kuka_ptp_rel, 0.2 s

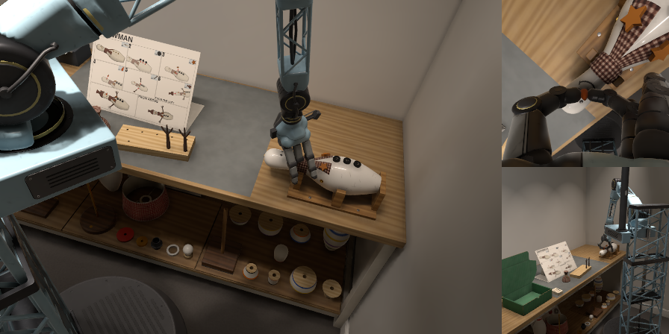R joints 8 61 4 105 26 3 70, 732 -34 122, 22 6 -97, -20 -97 -11, 8, tips 0 -19 156, 30 108 170, 0 13 159, -30 95 177. Torso joints 740. Base. Camera 23 -619 961, 48 51 -71, 79 -61 10

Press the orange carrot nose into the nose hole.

PTP_REL {A1 -0.11, A2 -0.45, A3 -0.17, A4 0.12, A5 0.06, A6 0.34, A7 0.04}
GRIP(0.0)
SET_thumb({thumb_x 0.0, thumb_y -7.5, thumb_z 4.2})
SET_middle({middle_x 0.0, middle_y 14.3, middle_z 9.3})
